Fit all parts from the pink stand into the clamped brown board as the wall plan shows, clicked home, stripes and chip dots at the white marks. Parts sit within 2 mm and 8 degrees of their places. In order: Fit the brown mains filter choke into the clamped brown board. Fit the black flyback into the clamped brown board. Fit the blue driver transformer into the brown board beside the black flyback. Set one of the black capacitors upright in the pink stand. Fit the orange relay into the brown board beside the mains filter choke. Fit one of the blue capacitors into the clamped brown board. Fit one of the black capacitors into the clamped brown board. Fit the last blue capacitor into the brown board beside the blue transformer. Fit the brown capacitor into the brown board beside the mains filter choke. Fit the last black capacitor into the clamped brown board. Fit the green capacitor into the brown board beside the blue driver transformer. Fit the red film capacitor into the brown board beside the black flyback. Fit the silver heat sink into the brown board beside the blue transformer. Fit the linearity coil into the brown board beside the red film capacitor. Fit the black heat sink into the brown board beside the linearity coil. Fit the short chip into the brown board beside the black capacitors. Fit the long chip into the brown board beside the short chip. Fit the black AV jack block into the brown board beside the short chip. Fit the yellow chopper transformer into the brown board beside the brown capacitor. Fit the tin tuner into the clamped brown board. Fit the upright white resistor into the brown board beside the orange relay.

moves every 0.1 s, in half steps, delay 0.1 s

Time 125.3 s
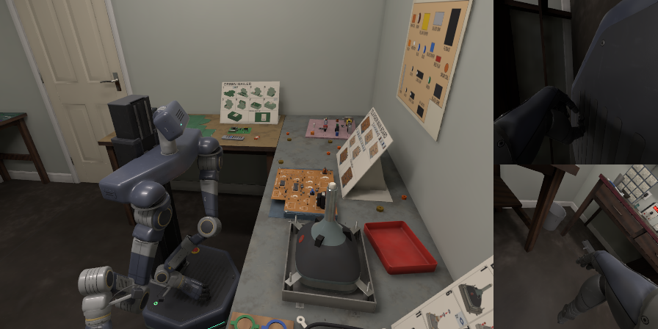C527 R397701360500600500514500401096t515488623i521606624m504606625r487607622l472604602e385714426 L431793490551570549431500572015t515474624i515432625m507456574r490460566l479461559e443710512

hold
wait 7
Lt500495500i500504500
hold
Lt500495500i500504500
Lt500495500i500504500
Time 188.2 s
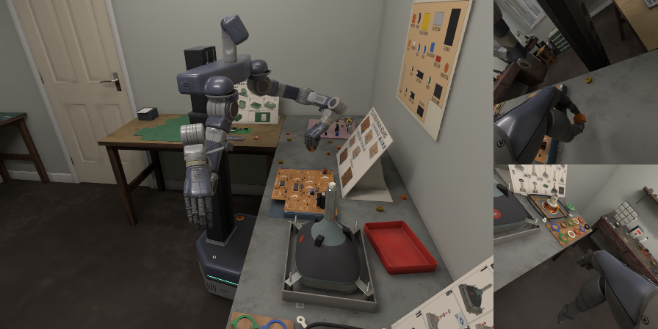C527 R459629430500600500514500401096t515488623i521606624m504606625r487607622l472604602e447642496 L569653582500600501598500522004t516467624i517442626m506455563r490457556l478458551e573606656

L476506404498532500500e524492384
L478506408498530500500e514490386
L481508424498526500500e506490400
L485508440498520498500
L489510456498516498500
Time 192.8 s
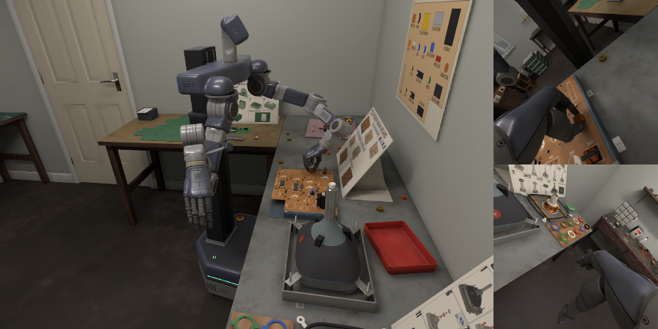C527 R459629430500600500514500401096t515488623i521606624m504606625r487607622l472604602e447642496 L561662548500600500598500480003t516467624i516442625m506455563r490457556l478458551e576605613

hold
Lt502484495i503516494
Lt500499500i500501500
Lt500501500i500499500
L498498502t500502500i499498500
Lt500503499i499497499e502494500
Lt499507499i499491499m500500502r500501502l500501501
Lt499508500m500502506r500500504l501503503
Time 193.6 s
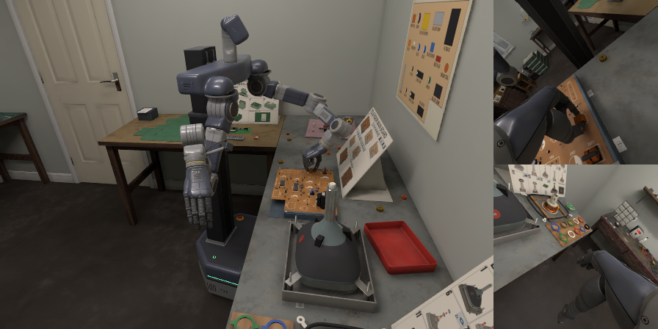C527 R459630430500600500514500401096t515488623i521606624m504606625r487607622l472604602e447642496 L561662548500600500598500480009t516471624i515439625m506455563r490457556l478458551e577604613

Lt500504501m500501504r500501504l500501504
Lt500501501m500502505l500501503
Lm500502504r500503504l500499504
Lm500501504r500502504
hold
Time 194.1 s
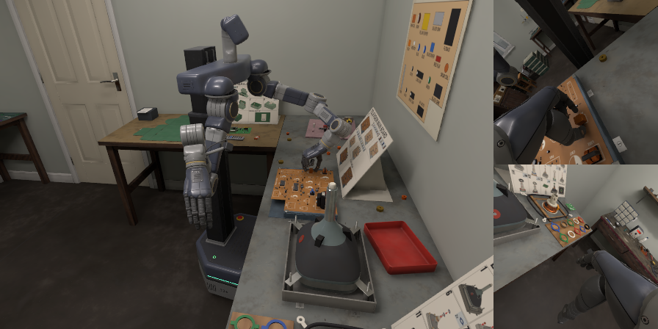C527 R459630430500600500514500401096t515488623i521606624m504606625r487607622l472604602e447642496 L561662548500600500598500480017t515476625i515431625m507458571r490460562l478460556e577604613

L500492506500498500500m500499502r500500502l500500501
L504480514500494500500r500500502
L511474534500482500500m500499502l500501501
L519480562498470500500e510504586
L527486584498458502500e502512616
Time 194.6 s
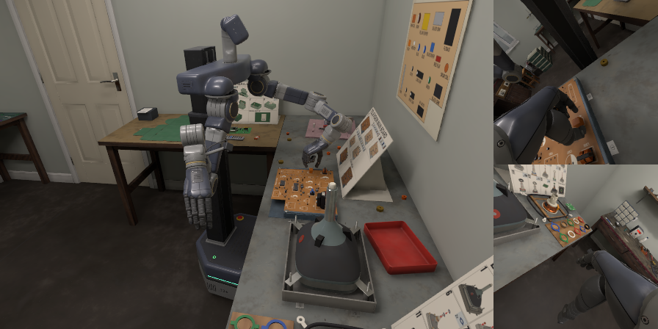C527 R459630430500600500514500401096t515488623i521606624m504606625r487607622l472604602e447642496 L563658553500600500599500490017t515476625i515431625m507457573r490460566l478460558e578604618

L530490597500452502500l501500501e490514628
L532492601500448500500e476512630
L532494603502448500500e462514627
L534494603502448502500e450512619
L534496603500448502500e440510611
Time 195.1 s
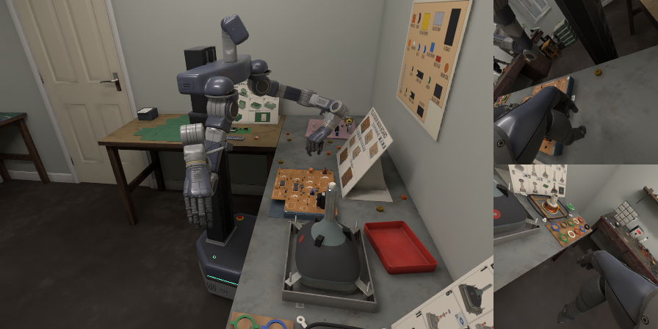C527 R459630430500600500514500401096t515488623i521606624m504606625r487607622l472604602e447642496 L572656580500600500593500537017t515476625i515431625m507457574r490460566l479460559e573607653

L534498603500448500500e432508601
L534498603502448500500e426508589
L534498603502448500500e423506577
L534500601500448500500e423504567
L534500601500448500500e423504557
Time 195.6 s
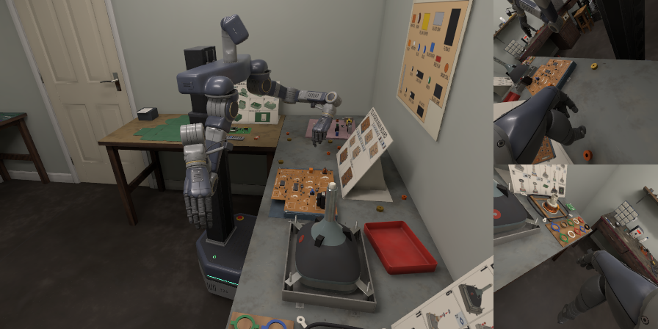C527 R459629430500600500514500401096t515488623i521606624m504606625r487607622l472604602e447642496 L582655608500600500563500577017t515476625i515431625m507457574r490460566l479460559e554610680

L534500603502448500500e427500547
L534500603502448500500e431498539
L534500601500448500500e435500531
L534500601500448500500e442500523
L532500601502448500500e448498519
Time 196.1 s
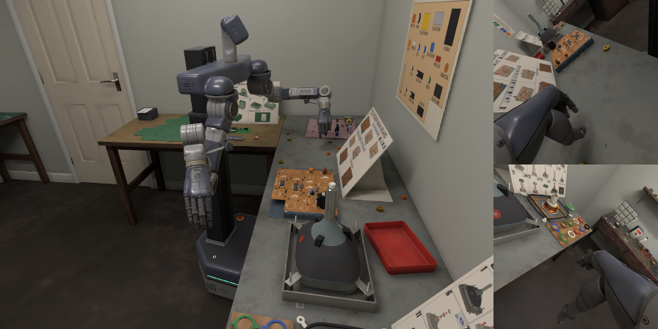C527 R459629430500600500514500401096t515488623i521606624m504606625r487607622l472604602e447642496 L592655636500600499518501598017t515476625i515431625m507457574r490460566l479460559e533610693

L532502601502448500500e454498515
L534502601500448500500e462498511
L534502601500448498500e468496509
L532502601502448500500
L532502601502448500500
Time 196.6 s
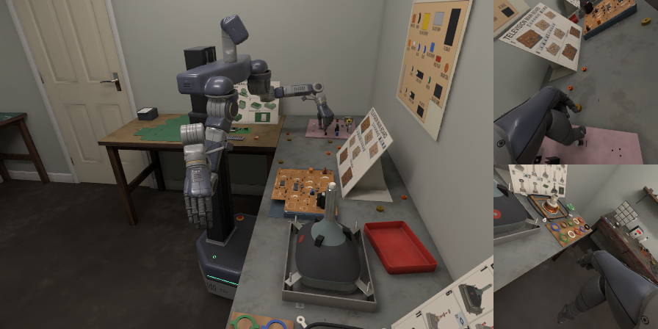C527 R459629430500600500514500401096t515488623i521606624m504606625r487607622l472604602e447642496 L601656664500600499468500595017t515476625i515431625m507457574r490460566l479460559e521610697

L532504601502448498500e486496504
L534504601502448498500e492492504
L534504601500446500500e500492504
L532506601500446500500e506492504
L532508601502448498500e510492502
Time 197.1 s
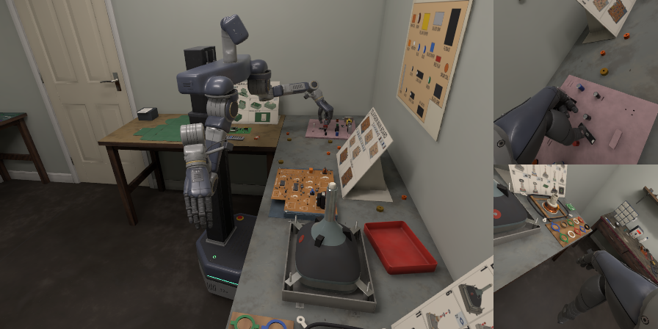C527 R459629430500600500514500401096t515488623i521606624m504606625r487607622l472604602e447642496 L611658692499600499425500566017t515476625i515431625m507457574r490460566l479460559e519608698

L532508593502452498500e516492500
L529508581502458500500e520492498
L523510564502466500500e520494498
L517512546502474498500
L510514528502484498500
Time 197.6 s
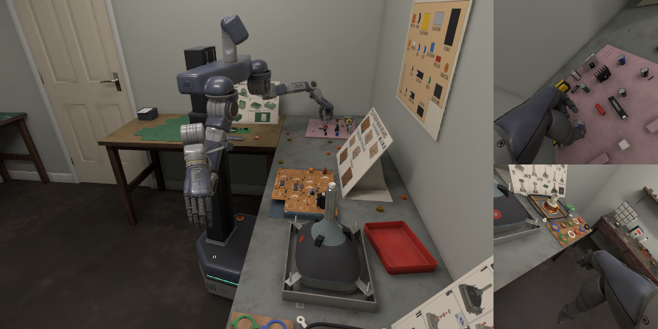C527 R460629430500600500514500401096t515488623i521606624m504606625r487607622l472604602e447642496 L619661715499600499405500532017t515476625i515431625m507457574r490460566l479460559e524606698

L504518512
L500518502
L498516500500500500500
L498508500
L498502498
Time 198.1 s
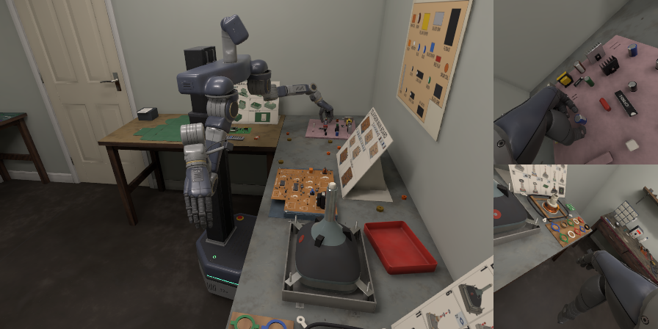C527 R460629430500600500514500401096t515488623i521606624m504606625r487607622l472604602e447642496 L620665718500600500404500527017t515476625i515431625m507457574r490460566l479460559e526608697

hold
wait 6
Lt500494500i500504500
hold
Lt500495500i500504500
Lt500495500i501504500
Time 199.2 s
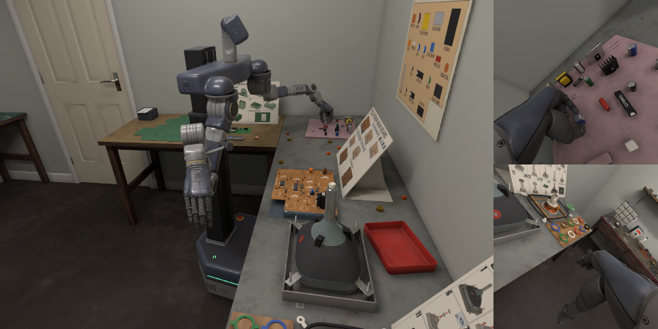C527 R459629430500600500514500401096t515488623i521606624m504606625r487607622l472604602e447642496 L620666717500600500404500527012t515472625i515433625m507457574r490460566l479460559e525608697

Lt500496500i501504500
Lt499495500i500504500
Lt499500500i500504500
Lt500497499i500502499
Lt501491497i501507498m500500498r500500498l500500499
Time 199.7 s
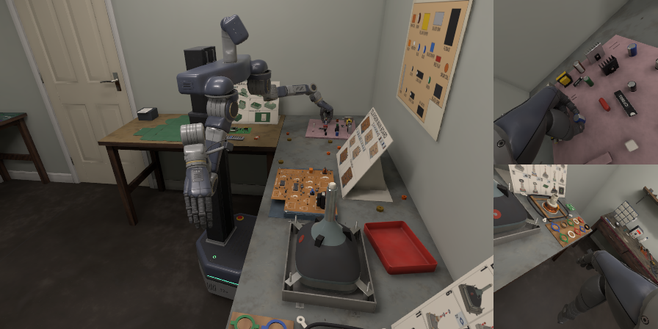C527 R459629430500600500514500401096t515488623i521606624m504606625r487607622l472604602e447642496 L620665717500600500404500527006t515468625i515437626m507457574r490460566l479460559e525608697

L498498500t502486495i502510496m500500497r500500497l500500497
L498494500i502511497m500500497r500500497
L498488500i502512496m500500497r500500497l501500498
L498478500m500500497r500500497l501499498
L498470500t501489497m500500497r500500497l501499498
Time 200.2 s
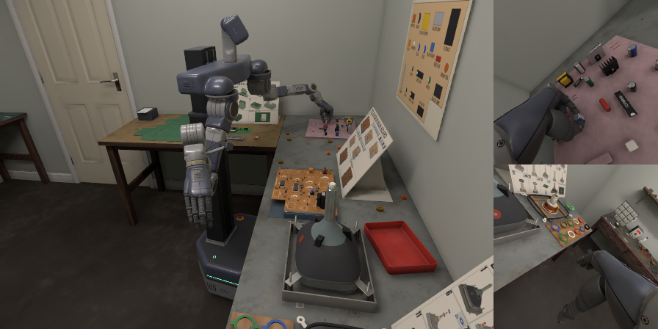C527 R460629430500600500514500401096t515488623i521606624m504606625r487607622l472604602e447642496 L620664717500600500404500527003t515466624i516438625m507456571r490460562l479460557e525608697

L498464500m500500497r500500497l500500498
L498464498m500500497r500500497l500500498
L498478498
L498492500m500500497r500499498l500499498
hold
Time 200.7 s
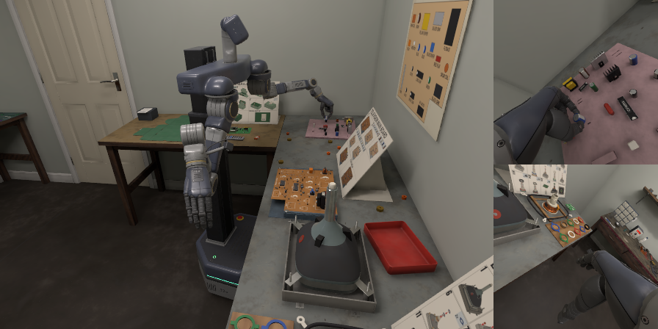C527 R459629430500600500514500401096t515488623i521606624m504606625r487607622l472604602e447642496 L620657717500600500404500527004t515466624i516438625m507456566r491460558l479460553e524605698

hold
Lm500499499r499499499l500499499
hold
L498496496
L492488480500508500500m500499499r500498499e492490506
L485482460500518500500
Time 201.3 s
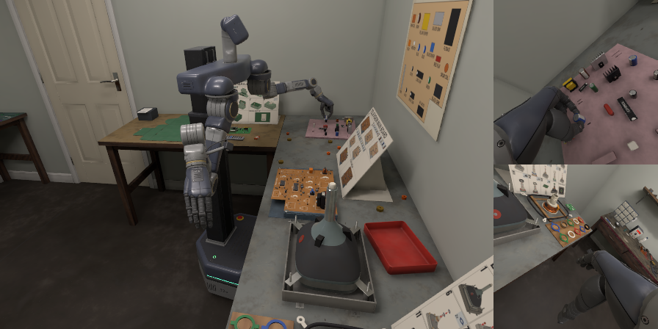C527 R460629430500600500514500401096t515488623i521606624m504606625r487607622l472604602e447642496 L619656716500600500404500528004t515466624i516438625m507455563r490459556l478458551e524605698

L475480436500530500500
L469482415500540500500
L468482405500544500500e480504502
L466484401500546502500e486500502
L466486399500546502500e492504500
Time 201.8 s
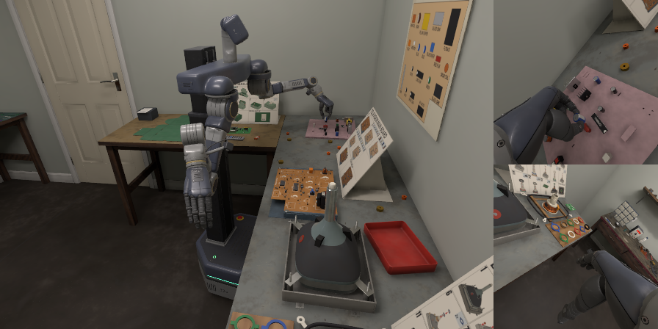C527 R459629430500600500514500401096t515488623i521606624m504606625r487607622l472604602e447642496 L613651695500600501419500558005t515466624i516438625m507455562r490457556l478458551e518605699

L466488397498546502500e498506498
L466488399498546502500e504504498
L466490399498548502500e510506496
L466492397498548502500e518504496
L466492399498546502500e522500496
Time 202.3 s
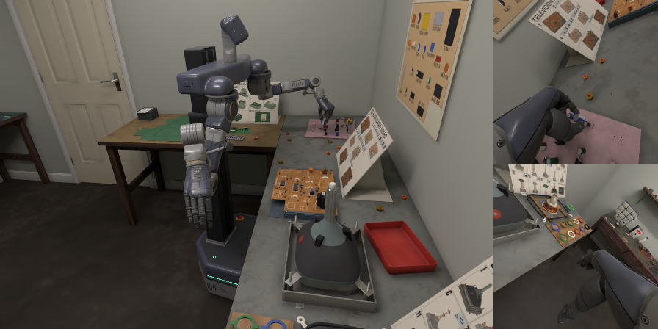C527 R459629430500600500514500401096t515488623i521606624m504606625r487607622l472604602e447642496 L603649667499600501452499588005t515466624i516438625m507455562r490457556l478458551e518606699

L466490401498546500500e528500494
L466490399498546500500e536502491
L466492399498546502500e542500489
L466494399498546502500e550500485
L466494399498546500500e554500481
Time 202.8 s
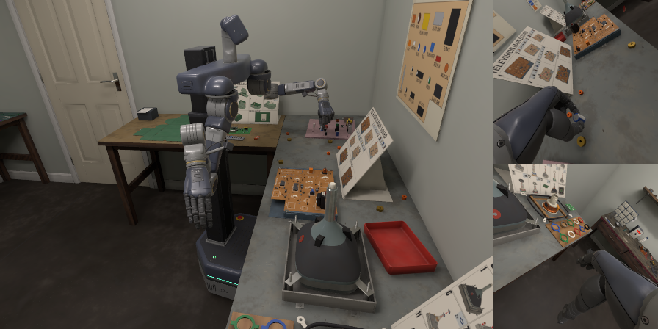C527 R459629430500600500514500401096t515488623i521606624m504606625r487607622l472604602e447642496 L594647639498600500495499600005t515466624i516438625m507455562r490457556l478458551e527606697

L464494399498546500500e560500475
L466494401498546502500e569500467
L466496401500546502500e575498459
L466496399498546500500e577496451
L466496399498546500500t502488497e577496443
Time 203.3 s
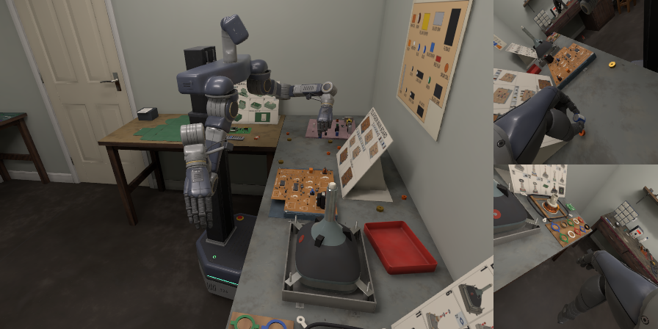C527 R460629430500600500514500401096t515488623i521606624m504606625r487607622l472604602e447642496 L585645611498600501539500592005t515466624i516438625m507455562r490457556l478458551e545606689

L466498401498546502500e579496431
L466498401498546502500e577496421
L466498401498546500500e572494413
L466498399498546500500e566492403
L466500401498546500500e558494393
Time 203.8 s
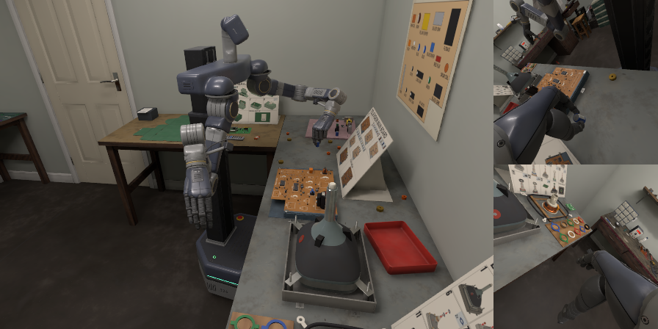C527 R459629430500600500514500401096t515488623i521606624m504606625r487607622l472604602e447642496 L576645583497600501575502566005t516466624i516438625m507455562r490457556l478458551e567604669

L466502401498546500500e550490385
L466502399496546500500e538490381
L464504401496546500500e526488372
L464506401498546500500e514486366
L466508401498546500500e500486362
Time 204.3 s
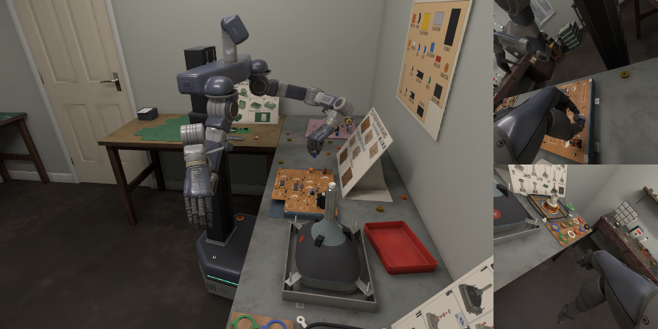C527 R459629430500600500514500401096t515488623i521606624m504606625r487607622l472604602e447642496 L566646555497600501596503527005t516466624i516438625m507455562r490457556l478458551e579601636

L468512403498544502500e484486362
L468516409498542500500e470484367
L471520425498536500500e462490387
L479522444496526500500e464496411
L487524464498516500500e469500441
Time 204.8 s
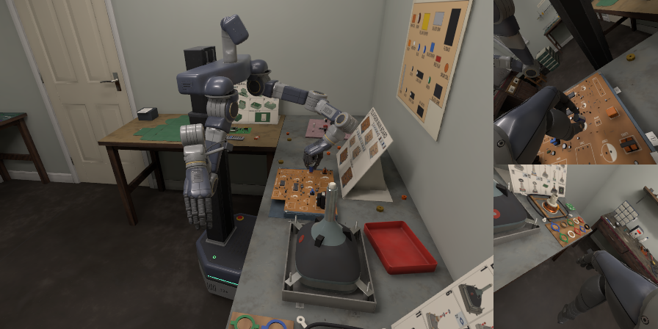C527 R459630430500600500514500401096t515488623i521606624m504606625r487607622l472604602e447642496 L558651530496600501599505488005t516466624i516438625m507455562r490457556l478458551e574598599

L492524482498510498500e481500464
L496524494
L500518500
L500514502500500500500
L498510502
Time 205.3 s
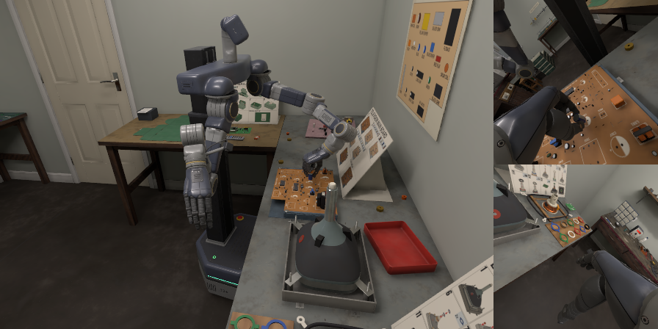C527 R459630430500600500514500401096t515488623i521606624m504606625r487607622l472604602e447642496 L557657526496600500598504482005t516466624i516438625m507455562r490457556l478458551e569598591

hold
hold
L500500504
hold
hold
hold
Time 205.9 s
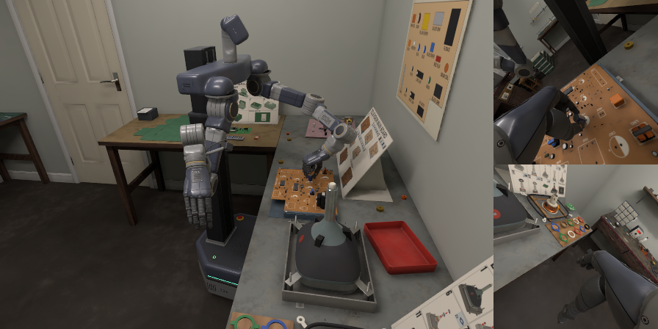C527 R459630430500600500514500401096t515488623i521606624m504606625r487607622l472604602e447642496 L557658526496600501598504482005t516466624i516438625m507455562r490457556l478458551e569599590

hold
hold
L498498504
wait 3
L500502502500502500500
L500504504500504500500
L498504504498504500500
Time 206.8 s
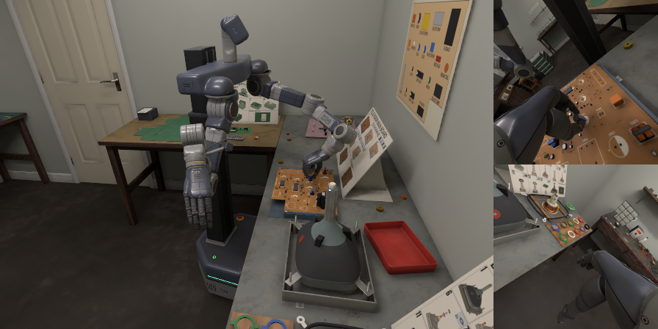C527 R459630430500600500514500401096t515488623i521606624m504606625r487607622l472604602e447642496 L557659526496600501598504481005t516466624i516438625m507455562r490457556l478458551e569599590

L498502502
L500502502
L500504502
L498506502
hold
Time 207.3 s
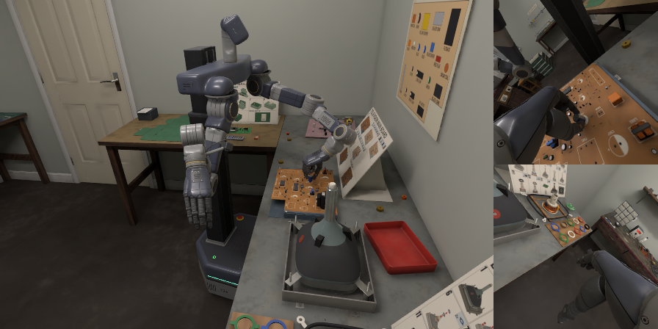C527 R459630430500600500514500401096t515488623i521606624m504606625r487607622l472604602e447642496 L557659526496600500598504480005t516466624i516438625m507455562r490457556l478458551e568600590

L500504502
hold
hold
Lt502486495i502514496
L500504504t502482493i502517494
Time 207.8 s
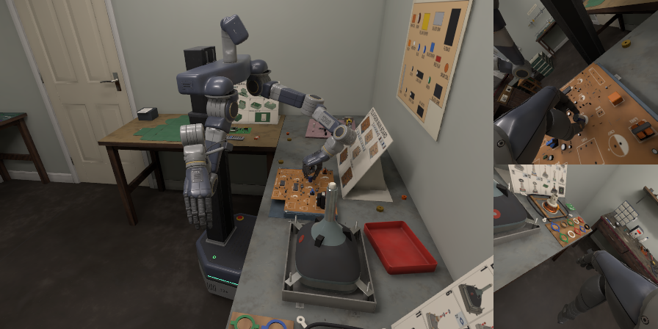C527 R459630430500600500514500401096t515488623i521606624m504606625r487607622l472604602e447642496 L557660526496600500598504480004t516466624i516438625m507455562r490457556l478458551e568600590

L500508504t502481493i502518493
L500510504i503519493
hold
hold
hold
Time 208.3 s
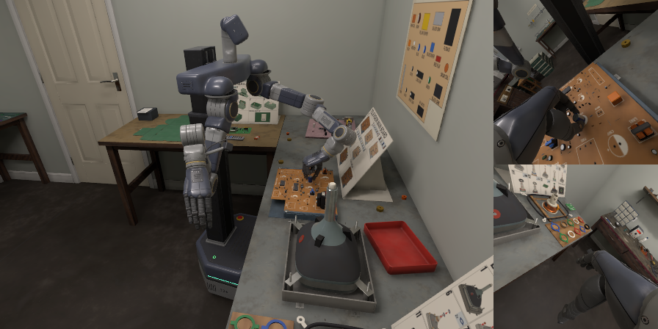C527 R459630430500600500514500401096t515488623i521606624m504606625r487607622l472604602e447642496 L557660526496600500598504479004t516465624i516438625m507455562r490457556l478458551e568600590

L498510502t503477491i504524491
L500514502t503476490i504525490
L500516502i503525489
L500518504t502476490
hold
hold
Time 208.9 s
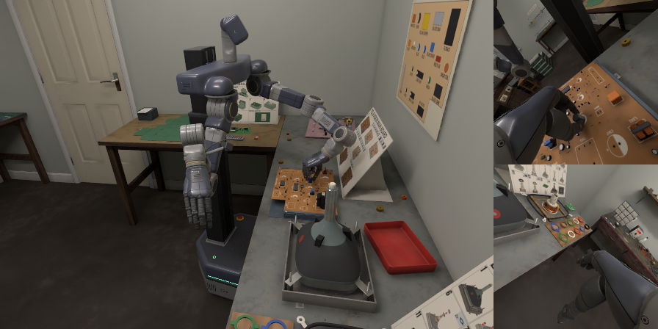C527 R459629430500600500514500401096t515488623i521606624m504606625r487607622l472604602e447642496 L557661526496600500598504480003t516465624i515439625m507455562r490457556l478458551e568601590

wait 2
L500506502
L500502502
L498500502
L498496502
hold
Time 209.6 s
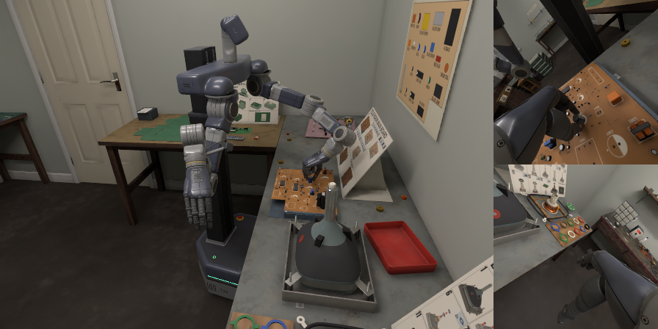C527 R459630430500600500514500401096t515488623i521606624m504606625r487607622l472604602e447642496 L557661527496600500598504479004t516465624i516439625m507455562r490457556l478458551e568601590

L500498502500500500500t503478491i504521491
Lt502486495i502514495
Lt501489497i501511497
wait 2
L498498502
L498496502
hold
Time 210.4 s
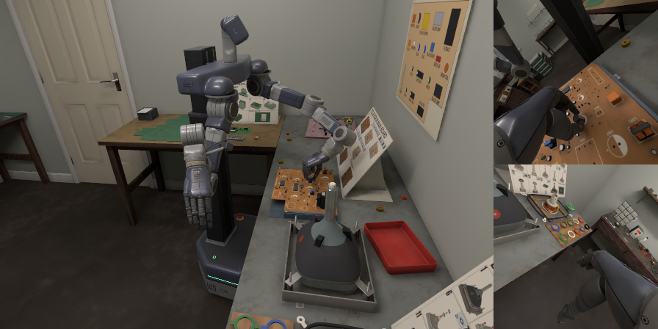C527 R459630430500600500514500401096t515488623i521606624m504606625r487607622l472604602e447642496 L557661527496600500598504480005t515466624i515438625m507455562r490457556l478458551e568601590

hold
Lt502486495i503514495
Lt502483494i503517494
Lt502480493i503519493
Lt502478491i503522491
Lt502482494i503517494
Lt500494498i501506498
Lt500501500i500499500
Lt500502500i500498500
Lt500503500i500497500
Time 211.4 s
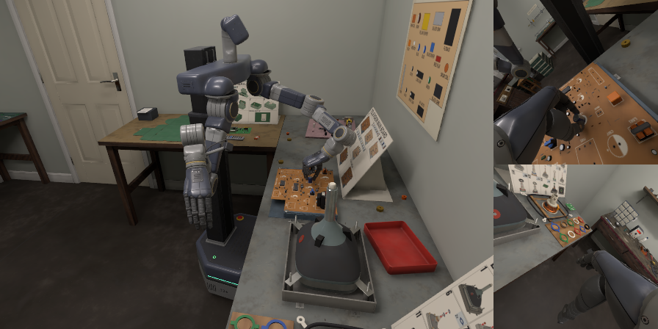C527 R459630430500600500514500401096t515488623i521606624m504606625r487607622l472604602e447642496 L557661526496600500598504480006t516467624i516438625m507455562r490457556l478458551e568601590

L500498502t500504500i500496500
Lt500506500i500495500m500501505r500502504l501502503
Li500497500m500501506r500501504l500501503
Lm499500506r500502507l500501504
Lm499500506l500501502
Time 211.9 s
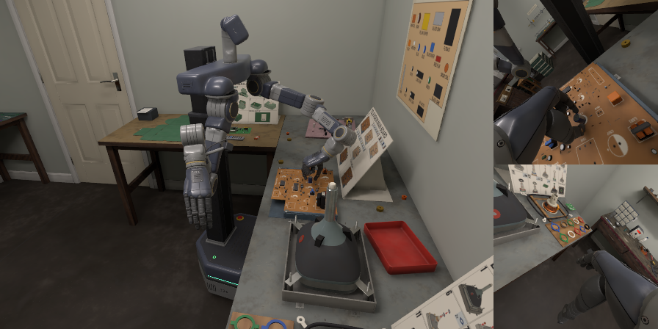C527 R459630430500600500514500401096t515488623i521606624m504606625r487607622l472604602e447642496 L557660526496600500598504480015t515473624i516432625m507456566r490459559l479459553e568600590

Lm500500502r500500504l500500502
Li499500500m500500502r500500502l501502503
L498496502m500500502r500500502
L500482506l501501503
L504466514500496500500m500500502r500500501
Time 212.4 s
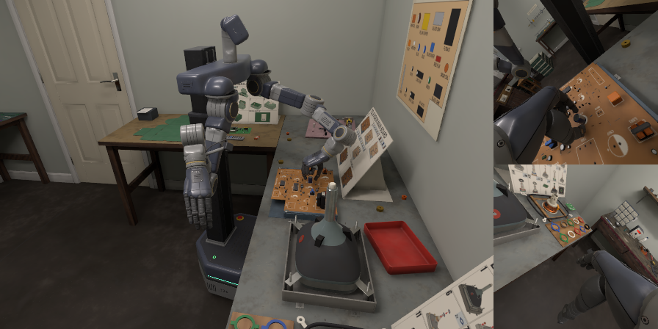C527 R459630430500600500514500401096t515488623i521606624m504606625r487607622l472604602e447642496 L557660526496600500598504480016t515474624i515431625m506456572r490460565l479461558e568600590

L513464540500486500500e533492555
L521472568500476500500m500500501e544500591
L528482591502470500500e542508615
L532488601502466500500
L534492603502464500500m500500501
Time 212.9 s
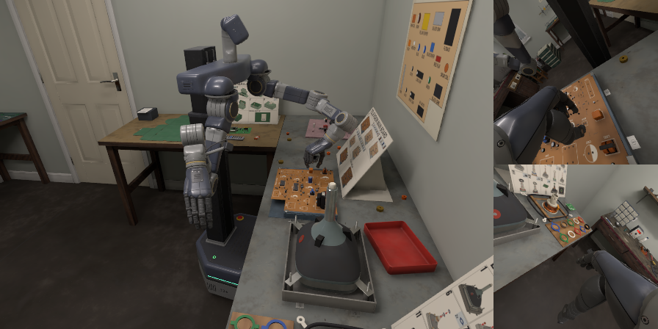C527 R459630430500600500514500401096t515488623i521606624m504606625r487607622l472604602e447642496 L563653543497600500600503499016t515474624i515431625m506456573r490460566l479461560e577600609

L534494601502466500500e504514624
L534498601502466500500e494508620
L534500603502464500500e482510618
L534500603500464500500e472510614
L536500603502466500500
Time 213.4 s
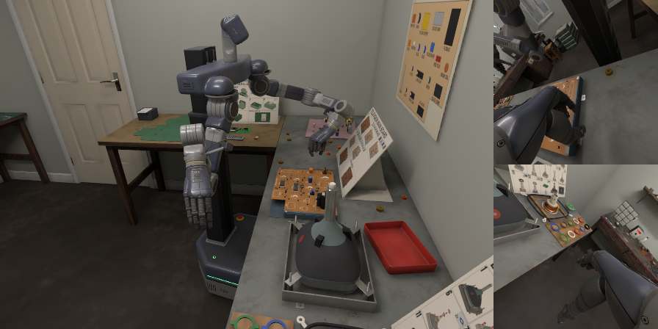C527 R459630430500600500514500401096t515488623i521606624m504606625r487607622l472604602e447642496 L573652570497600500594503533016t515474624i515431625m506456574r490460566l479461560e577604644

L536502603502466498500
L534504603502466498500e448506593
L534504603502464500500e447502583
L536504601502464500500e445502573
L534506601500466500500e443502565
